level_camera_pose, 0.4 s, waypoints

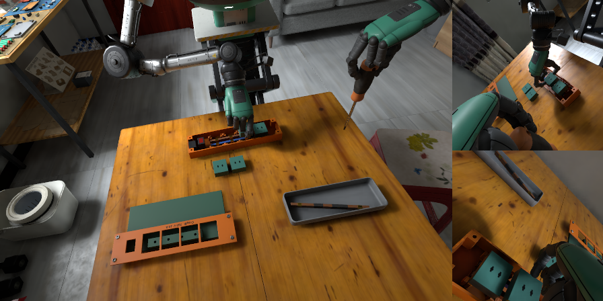R 2 515 508, -7 100 0, 19 1 -98, 25, tips 16 19 107, 17 73 108, 6 45 62, -10 42 56, -22 42 51. L 276 309 458, -3 100 -4, 100 3 1, 24, tips 14 -27 124, 23 -65 125, 6 -67 126, -10 -43 56, -21 -38 54. Base. Camera 1237, -8 77 64, 99 10 0
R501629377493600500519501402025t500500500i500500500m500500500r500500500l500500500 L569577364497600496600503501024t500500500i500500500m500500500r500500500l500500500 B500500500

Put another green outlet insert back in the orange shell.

R501630377493600500519501402009t500508498i501492498m500499500 L569577364497600496600503501009t503473491i498512496m499515494l501500500
